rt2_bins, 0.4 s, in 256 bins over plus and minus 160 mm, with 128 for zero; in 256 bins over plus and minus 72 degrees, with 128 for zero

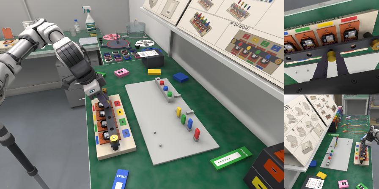R 613 -23 87, 35 1 -94, -2 100 0, 20. Base. Camera 601 -566 506, 23 77 -59, 95 -30 -2

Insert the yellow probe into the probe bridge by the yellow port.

0 128 128 118 128 128 128 218 128 128 128
